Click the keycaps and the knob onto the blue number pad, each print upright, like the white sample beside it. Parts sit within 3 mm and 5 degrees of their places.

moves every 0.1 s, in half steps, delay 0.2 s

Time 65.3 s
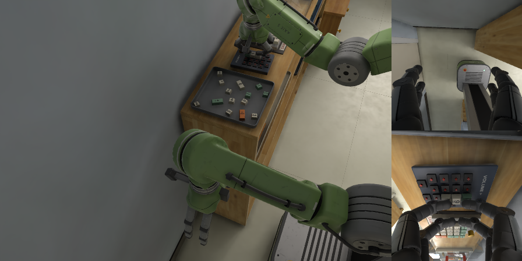C555 R539677456512595529408500539018t518483630i518517631m482510630r482490630e592641396 L496671314500600500543500590126t518574647i518426647m482426647r482574647e566629291

Ri500496500
Rt500503500i500495500
hold
hold
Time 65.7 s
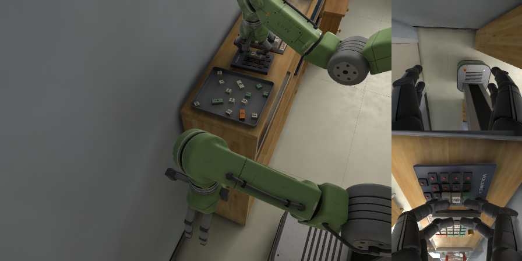C555 R539676456512595529408500539019t518483631i518518631m482515630r482485630e591640396 L496670314500600500543500590126t518574647i518426647m482426647r482574647e566629291

R502500500t500506499i500495499m500495500r500505500
Rt500505500i500495500
R502502500t500505500i500495500r500505500
R502502500t500500499i500498499m500498499r500502499
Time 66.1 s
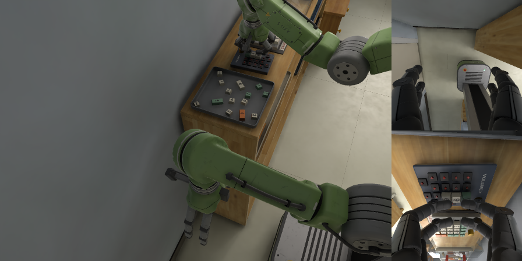C555 R539676456512595529408500539009t518488630i518513631m482512630r482487631e591640396 L496670314500600500543500590126t518574647i518426647m482426647r482574647e566629291

R504500502t500502498i500495497m500495497r500505497
R502500502t500499500i500499500m500499500r500501500
R502504500t500501500i500497499m500497499r500503499
R502508498t500501502i500501502m500502502r500499502
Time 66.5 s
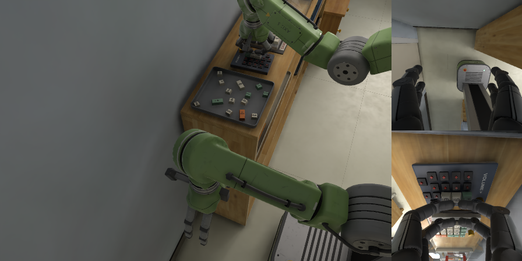C555 R539677457512595529408500539003t518489629i518509629m482508629r482491629e592641396 L496670314500600500543500590126t518574647i518426647m482426647r482574647e566629291

R504514498t500501500i500499500m500499500r500501500
R504522500t500502499i500496498m500496498r500504498
R506532500t500502500i500495498m500494497r500506497
R508538500t500500502i500498501m500496498r500504498
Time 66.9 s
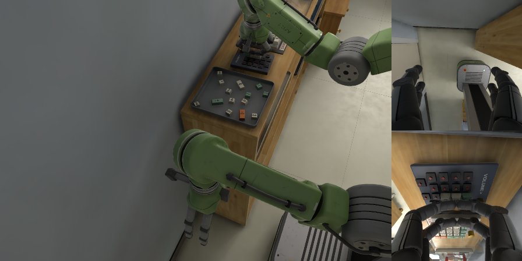C555 R539677457511595529408499539000t518492628i518507628m482508630r482492630e592641396 L496670313500600500543500590126t518574647i518426647m482426647r482574647e566629291

R508536500t500500503
R508534500t500501503i500497502m500496498r500504498
R506524498
R506512498i500496502m500495498
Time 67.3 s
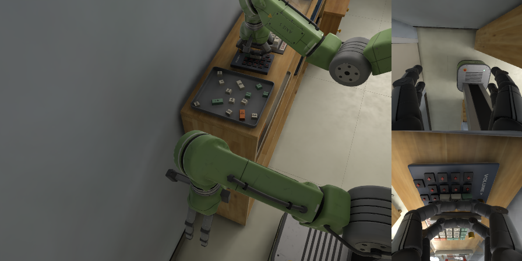C555 R539678457510595528408498539000t518493625i518506625m482506628r482494629e592641396 L496670313500600500543500590126t518574647i518426647m482426647r482574647e566629291

R504500498i500496501
R502488498m500496498
R502484498i500499501m500498499r500502499
R504484498t500497502i500504503m500504502r500496502
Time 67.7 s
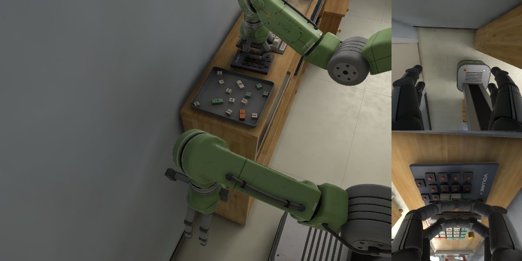C555 R539678457511595528408500539000t518493628i518506628m482506629r482494629e592641396 L495671314500600500543500590126t518574647i518426647m482426647r482574647e566629291

hold
hold
hold
Ri500501500
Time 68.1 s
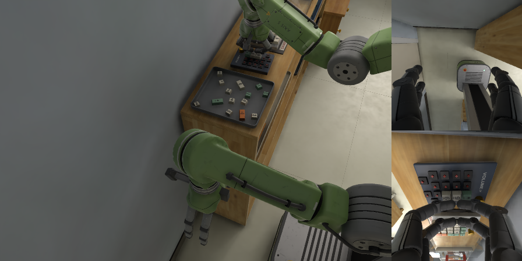C555 R539676457512595528408500539002t518490630i518509630m482509630r482491630e592640396 L496670314500600500543500590126t518574647i518426647m482426647r482574647e566629291

hold
hold
R496496486500502500500t500495500i500506500m500506500r500495500
R489496470498504498500t500494500m500507500r500494500
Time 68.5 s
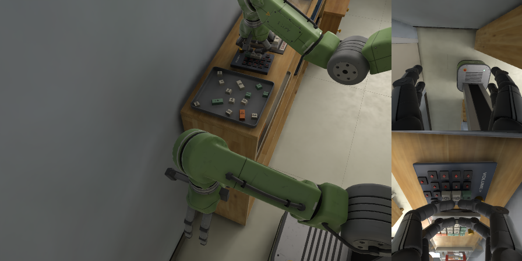C555 R539676457512595529408500539004t518490630i518510631m482510630r482490631e591640396 L496670314500600500543500590126t518574647i518426647m482426647r482574647e566629291

R479498446498508496500i500505500
R473498429498512496500
R466500417498514496500m500501500
R464498415498514494500i500501500
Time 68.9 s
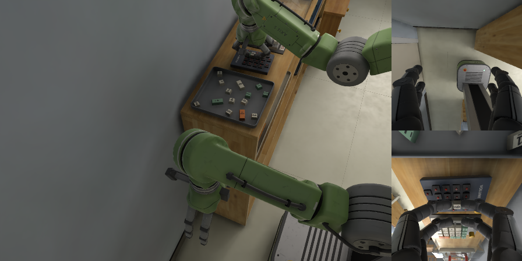C555 R535675447515595527410502544015t518484630i518515631m482516630r482484631e589640394 L496670314500600500543500590126t518574647i518426647m482426647r482574647e566629291

R464498413496514494500
R464498413496514496500
R466500413496514496500
R466500413494514496500
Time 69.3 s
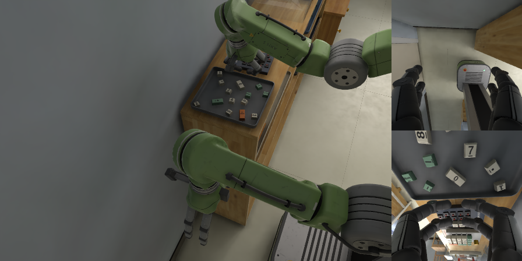C555 R529675431521595524415506552016t518484630i518516631m482516630r482484631e586637390 L496670314500600500543500590126t518574647i518426647m482426647r482574647e566629291

R466498413494514496500
R466500413496514496500
R468510421496512496500
R473520431496512496500
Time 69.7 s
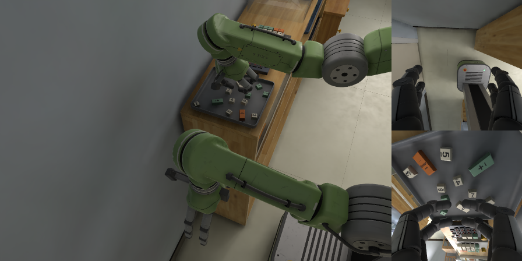C555 R521675412527594519421511560016t518484630i518516631m482516630r482484631e580629385 L496670314500600500543500590126t518574647i518426647m482426647r482574647e566629291

R481520450496508498500
R489514470496504500500
R498506486498502502500
Re498472498
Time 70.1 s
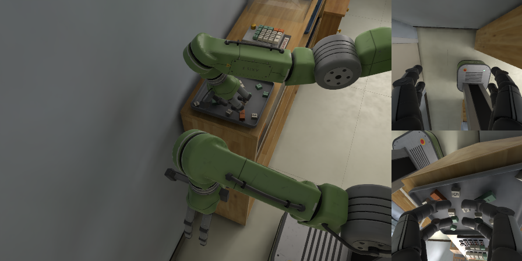C555 R516679399531594515425514565016t518484630i518516631m482516630r482484631e574626382 L495671314500600500543500590126t518574647i518426647m482426647r482574647e566629291

hold
hold
hold
Re496468500
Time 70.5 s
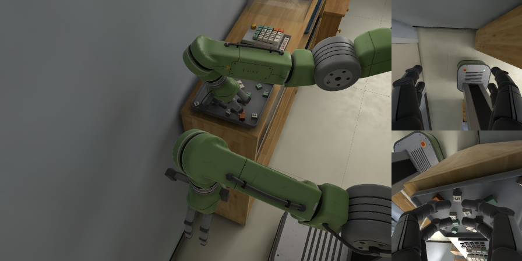C555 R516680398530594514426514566016t518484630i518516631m482516630r482484631e573627381 L496671314500600500543500590126t518574647i518426647m482426647r482574647e566629291

Re496468500
R502498500
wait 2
R502510500
R504520500
R504518500e500506500
R502510500500502500500e498498500
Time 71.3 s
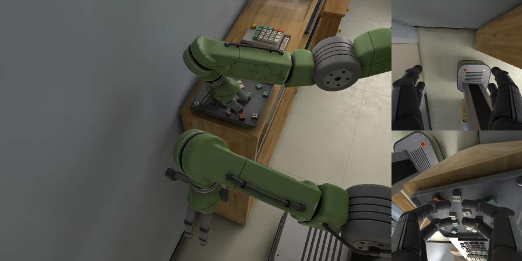C555 R516681398530594514426514566016t518484630i518516631m482516630r482484631e573629381 L496671314500600500543500590126t518574647i518426647m482426647r482574647e566629291

Re498496500
R504500500500500500500
hold
hold
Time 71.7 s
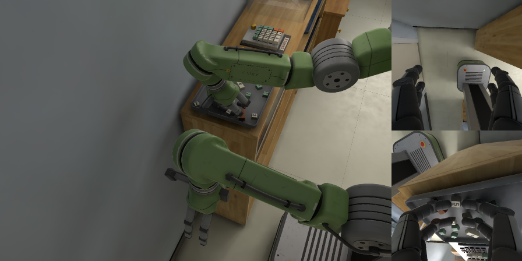C555 R516683398531594514426514566016t518484630i518516631m482516630r482484631e573628381 L496671314500600500543500590126t518574647i518426647m482426647r482574647e566628291

Rt500503500i500497500m500497500r500503500
R502500502t500505500i500495500m500495500r500505500
Ri500495500r500505500
Rt500499500i500500499m500495500r500505500
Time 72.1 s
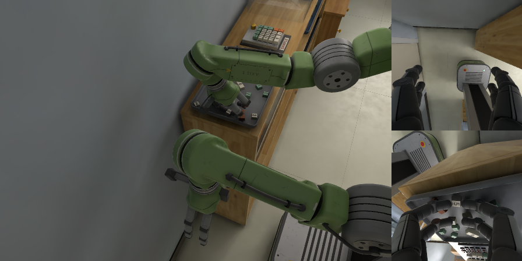C555 R516683398531594514426514566014t518485630i518515631m482515630r482485631e573628381 L496671314500600500543500590126t518574647i518426647m482426647r482574647e566628291

Ri500500499m500495500r500505500
Rm500495500r500505500
Rm500495500r500505500
Rt500501500i500499499m500499499r500501499
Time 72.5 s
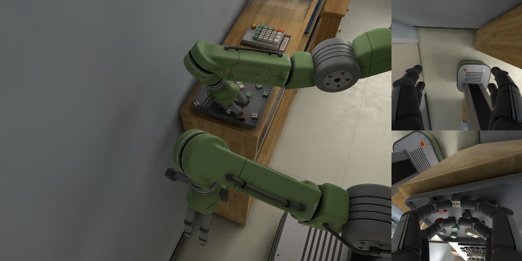C555 R516683398531594514426514566013t518485630i518515631m482509631r482491631e573629381 L496671314500600500543500590126t518574647i518426647m482426647r482574647e566628291

Rt500503499i500496498m500498498r500503497
hold
Rt500503499i500495498m500497498r500503498
R502494500
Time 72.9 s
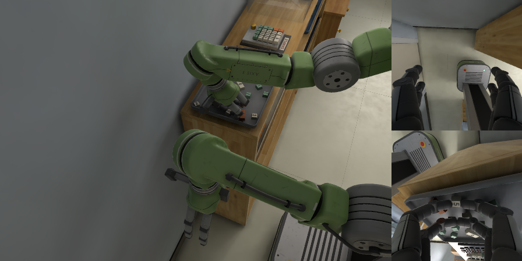C555 R516683398531594514426514566012t518486630i518514630m482507630r482494630e573629381 L496671314500600500543500590126t518574647i518426647m482426647r482574647e566628291

R502492500
R502494500
hold
R502498500
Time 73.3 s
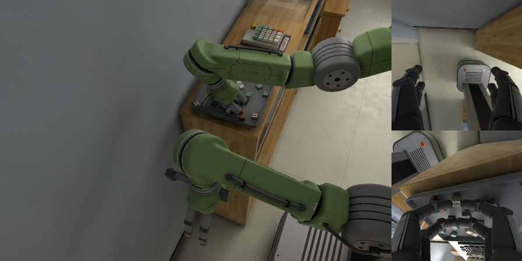C555 R516683398531594514426514566012t518486630i518514631m482507630r482494630e573628381 L496671314500600500543500590126t518574647i518426647m482426647r482574647e566628291

hold
R504496502
R508490512500498500500
R514482526500496500500
R525472546500492500500
R535466563502490502500
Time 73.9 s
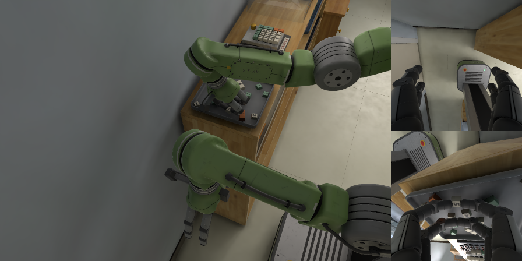C555 R517681400531594515425514565012t518486630i518514631m482507630r482494630e574627382 L496671314500600500543500590126t518574647i518426647m482426647r482574647e566628291

R541470573502488500500
R541480575502488500500
R539490575502486500500
R539496577502486500500
